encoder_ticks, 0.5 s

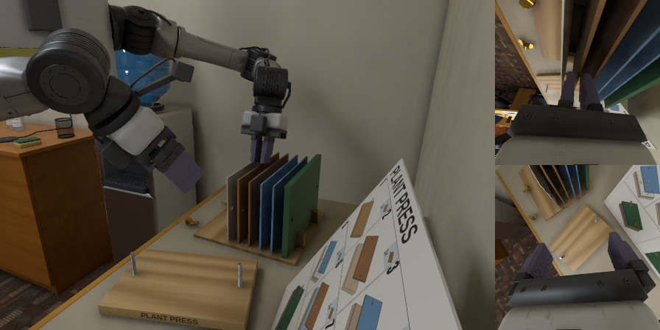R joints 62 17 -62 85 -97 73 -34, 560 45 245, -3 62 -78, 100 2 -2, 94. L joints 50 68 -63 114 80 -72 -25, 454 329 177, 11 -25 -96, 92 39 0, 13. Torso joints 412. Base. Camera 959 -150 392, -72 62 -32, 65 76 0
2754,2239,1345,3013,941,2883,1665,94,2622,2821,1329,3342,2953,1232,1760,13,412,0,0,2048

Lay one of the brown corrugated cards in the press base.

2754,2239,1345,3013,941,2883,1665,94,2590,2807,1315,3316,2927,1268,1747,0,412,0,0,2048
